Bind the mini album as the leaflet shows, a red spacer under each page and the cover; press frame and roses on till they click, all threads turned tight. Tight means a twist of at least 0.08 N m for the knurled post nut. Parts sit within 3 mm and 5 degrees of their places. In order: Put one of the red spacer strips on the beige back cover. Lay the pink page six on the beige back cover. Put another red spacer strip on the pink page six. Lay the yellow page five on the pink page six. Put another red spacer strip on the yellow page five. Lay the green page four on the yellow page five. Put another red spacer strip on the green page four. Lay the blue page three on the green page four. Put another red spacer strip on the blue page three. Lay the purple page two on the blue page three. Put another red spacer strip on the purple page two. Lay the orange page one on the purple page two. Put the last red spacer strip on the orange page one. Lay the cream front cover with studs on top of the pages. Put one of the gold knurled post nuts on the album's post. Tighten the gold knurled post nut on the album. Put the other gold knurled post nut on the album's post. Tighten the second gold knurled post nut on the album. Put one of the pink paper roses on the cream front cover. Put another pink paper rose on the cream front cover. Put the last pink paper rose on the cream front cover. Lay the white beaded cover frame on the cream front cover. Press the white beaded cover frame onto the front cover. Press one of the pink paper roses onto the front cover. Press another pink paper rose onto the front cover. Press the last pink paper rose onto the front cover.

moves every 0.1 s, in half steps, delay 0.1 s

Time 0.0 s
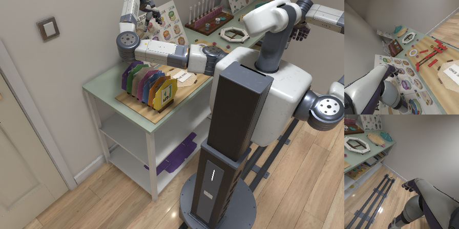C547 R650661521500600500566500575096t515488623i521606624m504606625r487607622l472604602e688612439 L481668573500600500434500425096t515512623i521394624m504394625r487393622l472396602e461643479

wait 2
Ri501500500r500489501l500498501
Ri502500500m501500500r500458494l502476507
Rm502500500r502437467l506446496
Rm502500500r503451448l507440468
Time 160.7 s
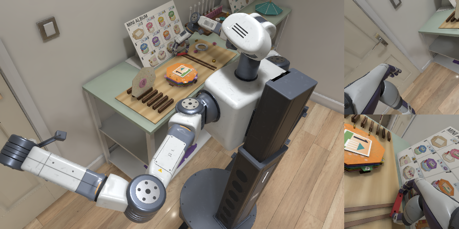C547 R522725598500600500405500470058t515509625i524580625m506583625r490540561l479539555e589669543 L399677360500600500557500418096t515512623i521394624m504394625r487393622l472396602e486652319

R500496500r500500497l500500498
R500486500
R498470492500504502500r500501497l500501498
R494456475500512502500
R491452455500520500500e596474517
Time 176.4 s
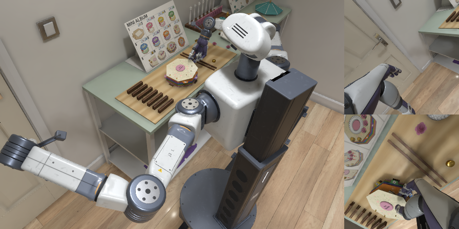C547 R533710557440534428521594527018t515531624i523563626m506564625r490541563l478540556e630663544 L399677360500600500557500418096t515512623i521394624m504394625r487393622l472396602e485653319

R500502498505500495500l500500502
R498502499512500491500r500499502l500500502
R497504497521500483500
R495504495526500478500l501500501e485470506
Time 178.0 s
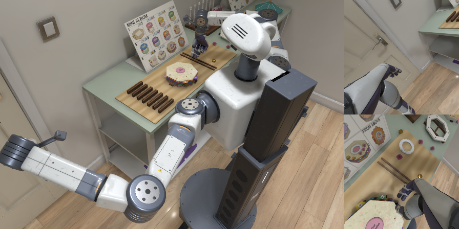C547 R539707564466585459554553565017t515531624i523563626m506562626r490540566l479539560e622647545 L399677360500600500558500418096t515512623i521394624m504394625r487393622l472396602e485653319

R503494503
hold
R500500500
hold
Rt500495500i500505500m500506500
R504502501504494501500t500492500i500508500m500509500
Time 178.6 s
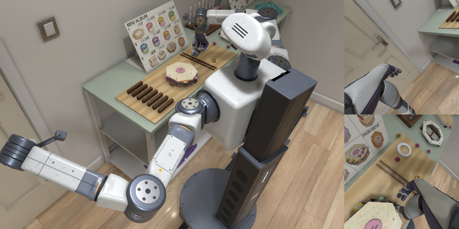C547 R539705564468586461555550567017t515531624i523563626m506562626r490540566l479539560e621645545 L399677360500600500557500418096t515512623i521394624m504394625r487393622l472396602e486652319

R507502504507486503500
R516504509514472505500
R521506511520460508500
R530510514527446510500
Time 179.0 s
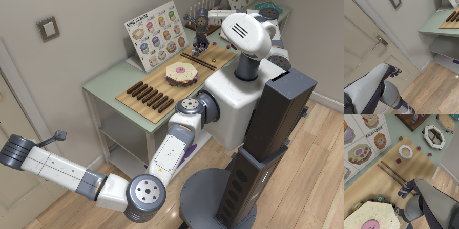C547 R540706565470588462548548573033t514523624i523571626m506571626r490540566l479539560e624646544 L399677360500600500557500418096t515512623i521394624m504394625r487393622l472396602e486652319

R535510517530438514500
R539510518532432513500e583516479
R539510518532432513500e580518475
R537510518529430512500e578518472
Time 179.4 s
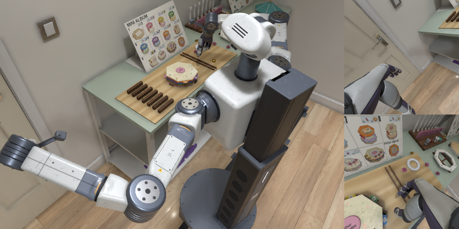C547 R547708568477592469511534593033t514523624i523571626m506571626r490540566l479539560e637649542 L399677360500600500557500418096t515512623i521394624m504394625r487393622l472396602e485652319

R537512518527430510500e569524472
R537512518526428506500e568518468
R539512518526426504500
R539510518526426504500
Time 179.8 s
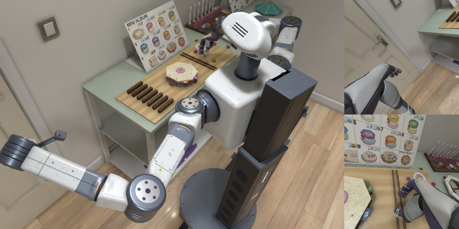C547 R555710572484596477464515592033t514523624i523571626m506571626r490540566l479539560e652652536 L399677360500600500557500418096t515512623i521394624m504394625r487393622l472396602e486652319

R539508520523426503500
R537512518521426501500
R537514518520424499500
R537512518520424497500
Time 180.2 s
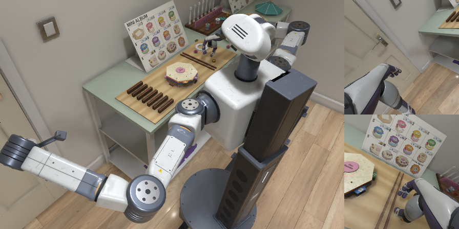C547 R563713576492599487420501560033t514523624i523571626m506571626r490540566l479539560e660656531 L399677360500600500557500418096t515512623i521394624m504394625r487393622l472396602e485653319

R538512520518426496500
R535510517515432494500e491502506
R528510514513440495500
R518506508510458498500
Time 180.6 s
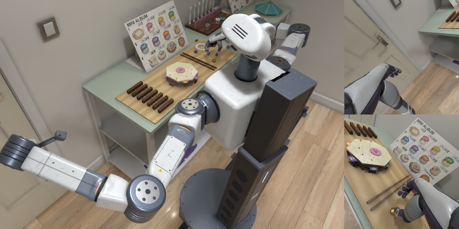C547 R570715580498600495402499522033t514523624i523571626m506571626r490540566l479539560e660658531 L399677360500600500557500418096t515512623i521394624m504394625r487393622l472396602e485653319

R512506506506474499500
R507502503504486499500
hold
hold
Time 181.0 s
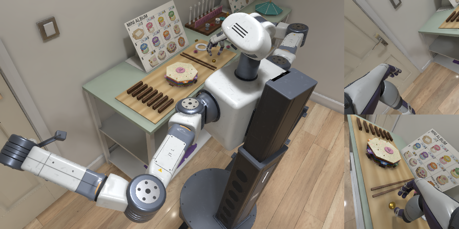C547 R573716581499600500400499500033t514523624i523571626m506571626r490540566l479539560e659658532 L399677360500600500557500418096t515512623i521394624m504394625r487393622l472396602e486652319

hold
R500508500
R500518500
R500532500
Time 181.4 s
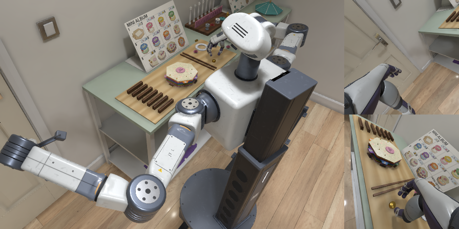C547 R573717581500600500400500500033t514523624i523571626m506571626r490540566l479539560e659659532 L399677360500600500557500418096t515512623i521394624m504394625r487393622l472396602e486652319

R500540500
R500542502
R502538501t501506500i500493499m500494499
R502528500
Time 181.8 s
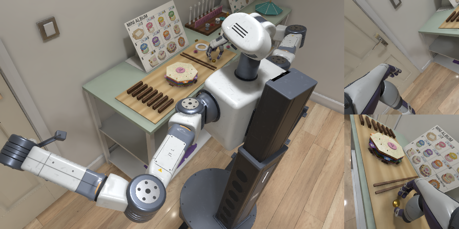C547 R573724581500600500400500500033t515523624i523571626m506571626r490540566l479539560e658660533 L399677360500600500557500418096t515512623i521394624m504394625r487393622l472396602e486652319

R500516500t500505500i500494500m500495500
R500506500t500504500i500496500m500496500
Rt500504500i500496500m500496500
Rt500504500i500495500m500495500
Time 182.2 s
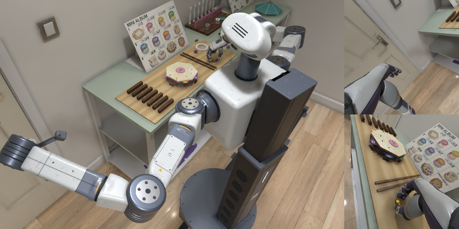C547 R573727581500600500400500500019t515529624i523563625m506564625r490540566l479539560e658661533 L399677360500600500557500418096t515512623i521394624m504394625r487393622l472396602e486652319

Rt500499500i501500500m500496500
Rt500503499i500498499m500500499
Rt501511497i499495498m500498498r500500498l500501498
Rt501514496i499494498m500496498r500500497l500500497
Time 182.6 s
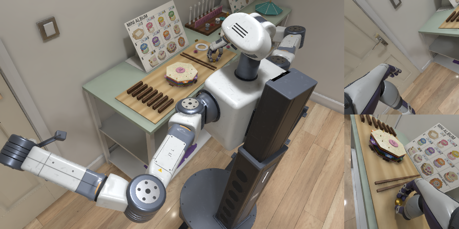C547 R573727581500600500400500500017t515530624i524561625m506562625r490540566l479539560e658661533 L399677360500600500557500418096t515512623i521394624m504394625r487393622l472396602e486652319

Rr500500497
Rt501511497i499494498r500500497l501500497
R500496500m500495498r500500497
R500490500r500500497l501501498
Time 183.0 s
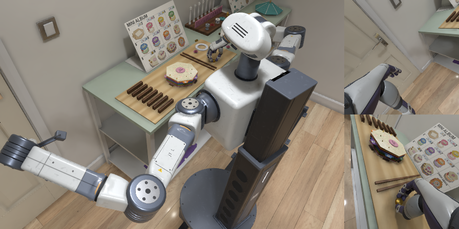C547 R573727581500600500400500500015t515532624i524561625m506562625r490540562l479539556e658661533 L399677360500600500557500418096t515512623i521394624m504394625r487393622l472396602e486652319

R495478495500498500500r500500497l500500498
R487468487500492500500
R471458472500480500500r500501497l500500498e488484509
R452454454500466500500
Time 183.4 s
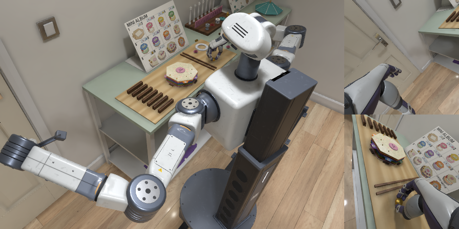C547 R572722580500600500400500497015t515532624i524561625m506562625r491540559l479539554e658661533 L399677360500600500557500418096t515512623i521394624m504394625r487393622l472396602e486652319

R434454437500454498500
R421458426500446500500r499501499l500501499
R415462419500442500500e435488531 Le502500500
R415468417500440500500e424488534
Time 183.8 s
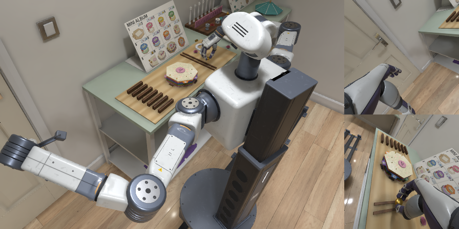C547 R559714568500600500406500466015t515532624i524561625m506562625r490541557l479540552e651658537 L399677360500600500558500418096t515512623i521394624m504394625r487393622l472396602e486652319

R413474416500438500500r500501499l500501499e414490535
R413484416498440500500e405498532
R410492414498440500500e400498528 Le502504500
R411500416500442500500e392502523
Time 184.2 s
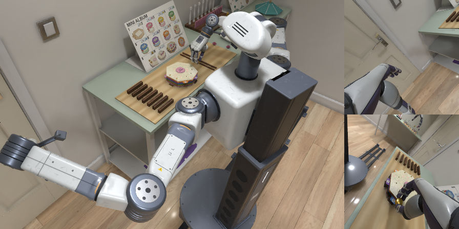C547 R542709551500600500428500431015t515532624i524561625m506562625r490542556l478541551e635656543 L399677360500600500558500418096t515512623i521394624m504394625r487393622l472396602e486651319

R410502414500440500500e382502515
R410502412500440500500t501512497i498494498m500495498r500501500e375500509
R417506419500444500500i498493498m500494498e381506501
R421500426500450500500t501513496e390506493
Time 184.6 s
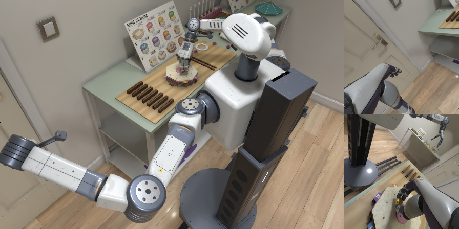C547 R524710534500600500461500408015t515532624i524561625m506562625r490543556l478542551e613657546 L399677360500600500557500418096t515512623i521394624m504394625r487393622l472396602e485653319

R439502442498460500500t501514496i499492498e409506488
R460504460500472500500e438506490
R479500478500484502500t502515495m499493497e466502494
Re485498497
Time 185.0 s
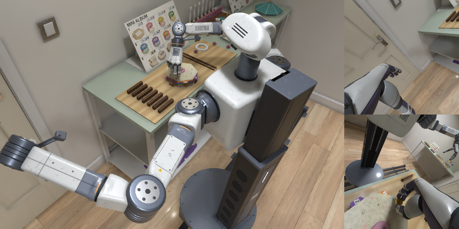C547 R514710524500600500485500401014t515532624i524561625m506562625r490543556l478542551e595658545 L399677360500600500557500418096t515512623i521394624m504394625r487393622l472396602e486652319

hold
R500500502
hold
Rt500510497i499493498m501495498
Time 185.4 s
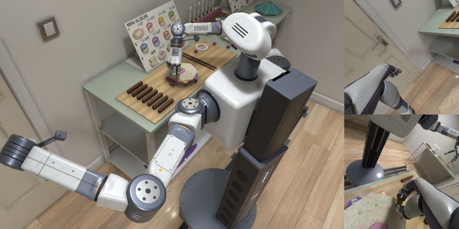C547 R513710523499600500486500401014t515533624i524561626m505561625r490543556l478542551e593658544 L399677360500600500557500418096t515512623i521394624m504394625r487393622l472396602e486652319

hold
R500502500
R500506500i498494498
R500512500
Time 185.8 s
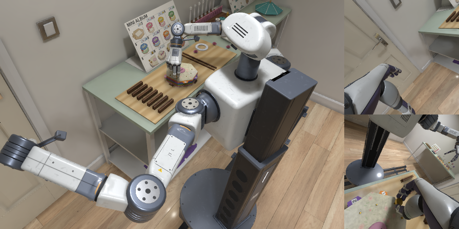C547 R513710523499600500486500401014t515532624i524561626m507561625r490543556l478542551e593658544 L399677360500600500557500418096t515512623i521394624m504394625r487393622l472396602e486652319

R500518500500500498500
R500520500
R500520500
R498516500
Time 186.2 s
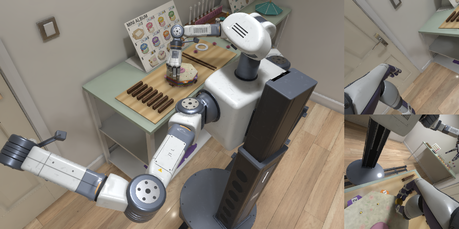C547 R513714523500600500486500401015t515532624i524561626m507561625r490543556l478542551e593660544 L399677360500600500557500418096t515512623i521394624m504394625r487393622l472396602e486652319

R500510500
hold
R500502500t501512497i499493498
Rt501513496m499494498
Rt501514496
Rt502516495i499492497m499493497
R498502500500502500500
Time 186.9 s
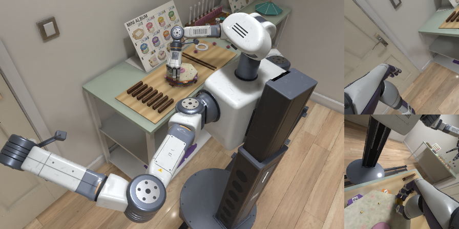C547 R513715523500600500486500401014t515532624i524560625m506561625r490543556l478542551e593660544 L399677360500600500557500418096t515512623i521394624m504394625r487393622l472396602e486652319

R498502500500512500500
R500502500500528500500t501516495m500494498
R500502500500560500500e554488512
R500502500500588500500
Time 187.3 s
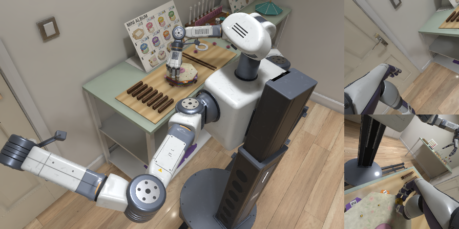C547 R513715524500600500474500403013t515532624i525560625m505560624r490543556l478542551e595661545 L399677360500600500557500418096t515512623i521394624m504394625r487393622l472396602e486652319

R500502500500606502500e586468509
R500502500500610502500
R500500498499598502500e555436497
R498500499499582502500t502513496m501495498
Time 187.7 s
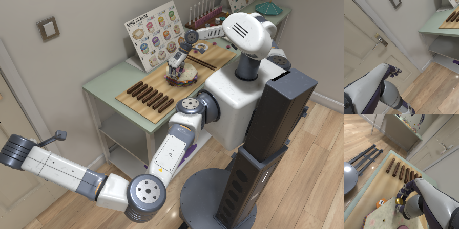C547 R513715524500600501415501448013t514532624i525560625m505560625r490543556l478542551e612652546 L399677360500600500557500418096t515512623i521394624m504394625r487393622l472396602e486652319

R498500499498574500500t503515495
R498502499498572500500
R500502498500568498500e497482497
R500502498500568498500e499528504
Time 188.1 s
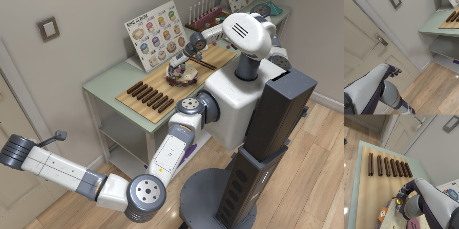C547 R513715523500600500401500488013t514532624i525560625m506561625r490543556l478542551e613642545 L399677360500600500557500418096t515512623i521394624m504394625r487393622l472396602e486652319

R498502499500578500500e494564510
R498502500500594500500
R498502500500608500500
R496502501502614500500
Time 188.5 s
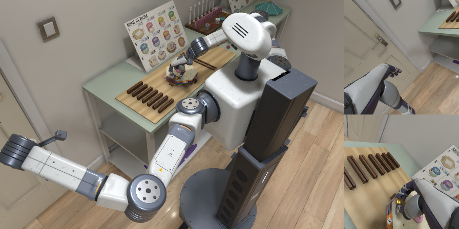C547 R513716523500600499413501550013t514533624i525560625m506561625r490543556l478542551e609650546 L399677360500600500557500418096t515512623i521394624m504394625r487393622l472396602e486652319

R496500501502614500500t505515495i497491497m499493497
R499500502502614500500e391500482
R499502502500614498500
R499500502501614498500e394488469
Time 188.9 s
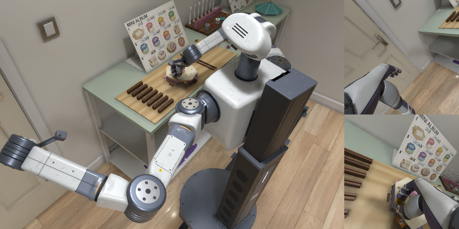C547 R513716523499600500462500592013t516532624i524560625m505560624r490543556l478542551e595651544 L399677360500600500557500418096t515512623i521394624m504394625r487393622l472396602e485652319

R499500502500612498500m501496498e398466460
R499500502501614498500e408458458
R500500502499614496500e420456455
R500500502499614496500t502516495i499492497e427460453
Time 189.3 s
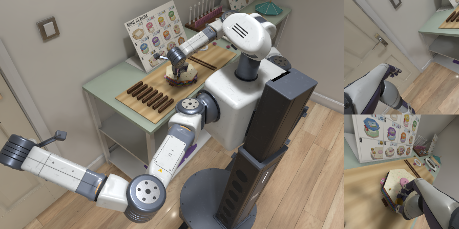C547 R513716523499600500543501590014t516531624i524560625m506560624r490543556l478542551e573645536 L399677360500600500558500418096t515512623i521394624m504394625r487393622l472396602e486652319

R500500502500596498500t501508498i499496499m500498499e446468461
R500500502500566498500t500499500i500501500m499500500e467480475
R500500502500534498500t501497500i500503500m500502500
Rt501496500i500505500m500504500
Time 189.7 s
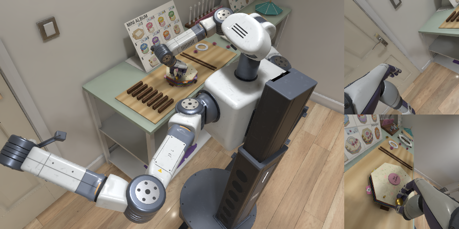C547 R513716523499600500579500561016t514529624i524561625m506560624r490543556l478542551e566640531 L399677360500600500558500418096t515512623i521394624m504394625r487393622l472396602e486652319

Rm500504500
Rm500503500
Ri500503500m500502501r500498502l500499502
Rm500502501r500499504l501498505
Rm500502501r500499503l500499504
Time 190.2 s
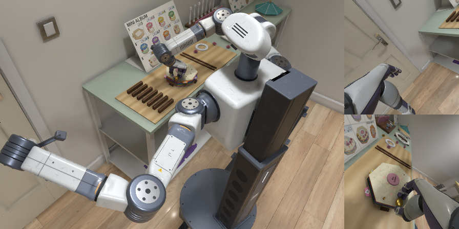C547 R513716523500600500581500559025t515526624i524566625m506566624r490542557l478541552e565640530 L399677360500600500557500418096t515512623i521394624m504394625r487393622l472396602e486652319

R500500500500474500500r500499506
R500500500500434500500l500500502e522474507
R502498500500400500500m500501500r500499505
R502498500500388500500r500500502l500500502e551460517
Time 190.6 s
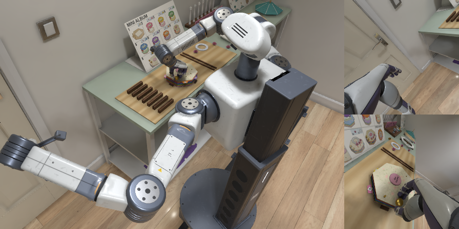C547 R513716524500600500562500578026t515526624i524567625m506567625r490540564l478540556e569636531 L399677360500600500557500418096t515512623i521394624m504394625r487393622l472396602e486652319

R500500500500386500500r500500502
R500500500500386500500l500500502
R500500500500386500500l501499502e587482531
R502500500500386500500
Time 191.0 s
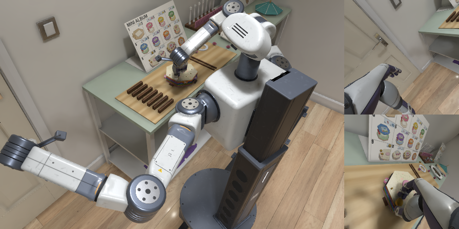C547 R513716523500600500490500599027t515526624i524567625m506568625r490540566l478540558e583631536 L399677360500600500557500418096t515512623i521394624m504394625r487393622l472396602e485652319

R502500500498386500500e603492527
R500500500498388500500
R500500502498392500500e592500516
R500500502500398500500
